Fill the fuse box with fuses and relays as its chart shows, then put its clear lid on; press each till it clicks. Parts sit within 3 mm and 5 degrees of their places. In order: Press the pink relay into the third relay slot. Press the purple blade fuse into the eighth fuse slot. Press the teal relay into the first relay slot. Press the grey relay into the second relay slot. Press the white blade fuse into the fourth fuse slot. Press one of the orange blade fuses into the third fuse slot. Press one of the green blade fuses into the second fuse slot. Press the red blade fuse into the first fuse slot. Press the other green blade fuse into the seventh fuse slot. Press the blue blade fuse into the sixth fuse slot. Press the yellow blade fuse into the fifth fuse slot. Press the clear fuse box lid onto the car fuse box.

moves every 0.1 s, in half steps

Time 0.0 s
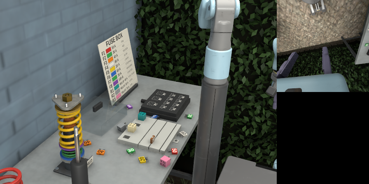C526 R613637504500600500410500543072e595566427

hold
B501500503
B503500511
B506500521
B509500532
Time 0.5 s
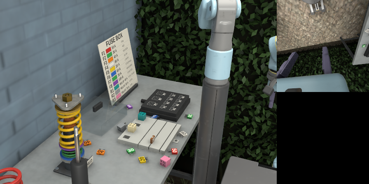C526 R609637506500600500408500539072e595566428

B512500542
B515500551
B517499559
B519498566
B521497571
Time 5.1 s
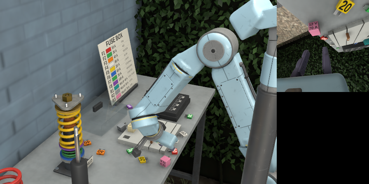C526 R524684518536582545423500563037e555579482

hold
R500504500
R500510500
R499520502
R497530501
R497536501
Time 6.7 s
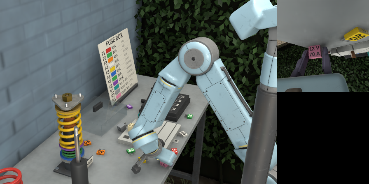C526 R523701518536582545422500563037e544588490

hold
R500500500500500500463
hold
hold
hold
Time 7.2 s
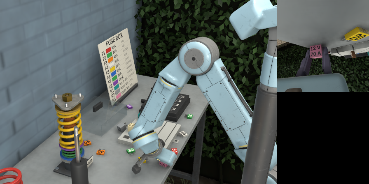C526 R523701518536582545422500563028e544588490

hold
hold
hold
hold
R500492500
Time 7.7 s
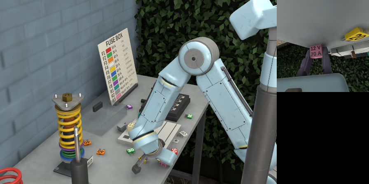C526 R523701518536582545422500563027e544588490

R501484503499502502500
R501474513501510509500
R502468531501520513500
R505468556499534519500
R508472581495548524500
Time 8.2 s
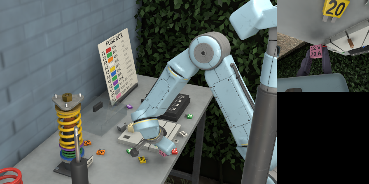C526 R524693527534586537437492577027e551584491

R509476594489554526500
R508480601486554529500
R508484603488550530500
R507486604487548531500
R506490606488544534500e552530569
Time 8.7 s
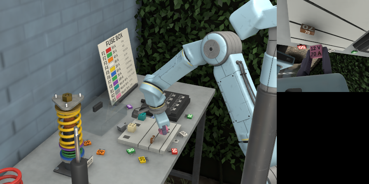C526 R526688556520597511484493598027e563588506

R507490609489542537500e556534570
R507490611490538539500e557538567
R504490612492534540500e555544566
R503492614496530542500e556552564
R502492616498526542500e555558561
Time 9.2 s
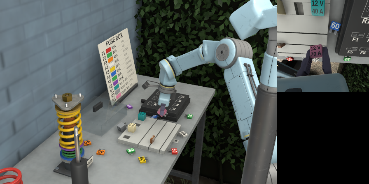C526 R527686587484599501519502598027e578599525

R503492618501524544500e553564561
R503492620505522545500e552570558
R505494621510520545500e548578556
R503494620512518544500e541584553
R503494620517514544500e533594550
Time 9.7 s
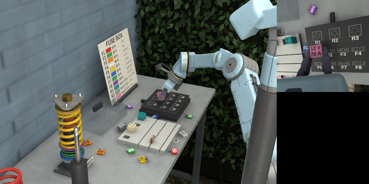C526 R528683620447583513535508593027e591620541

R503494620521512543500
R502496607525510540500
R502500590526508532500
R501508565521506524500
R495516539514504514500
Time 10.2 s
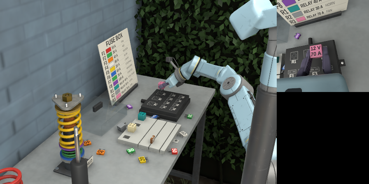C526 R530683644426559532541502591027e593644550

R493518517508502507500
R496514505
R498508499
hold
hold
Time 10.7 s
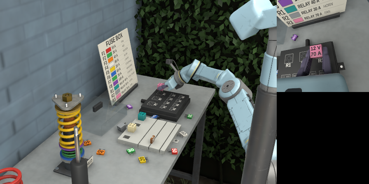C526 R529685645425557534541500591027e593648551

hold
R498504499501498498500
R498508499
R497508501
R500508500
R500510500
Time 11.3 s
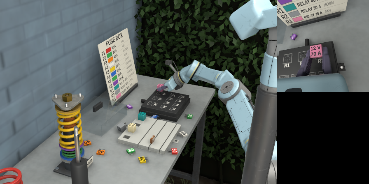C526 R529687645425558533540500592027e592649551

R502510501
R500510500
R500512500
R500514500
R502514501
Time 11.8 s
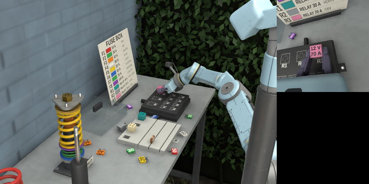C526 R529689645425557533540500591027e592651551

hold
hold
R500518500
R500524500
R502530501
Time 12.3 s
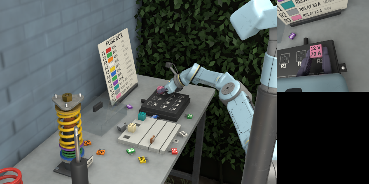C526 R529690645424556534541500591027e593651551

R502536501
R500540500
R500540500
hold
hold
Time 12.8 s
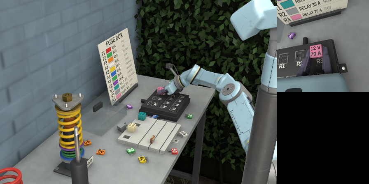C526 R529691645424556534541500591027e593652551

R500520500
R500504500498498495510
R502500501498498495507
R502498501
R498496499501500498500
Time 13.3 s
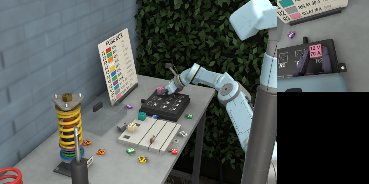C526 R529691645425558532540500592034e592652551

hold
R501500503
R502500505
hold
hold
hold
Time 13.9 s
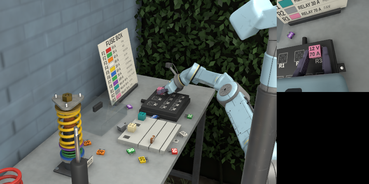C526 R529690646425558533540500592034e591652551

R500494500
R500484500
R500468500
R496456498503498497494
R484462491519486484500
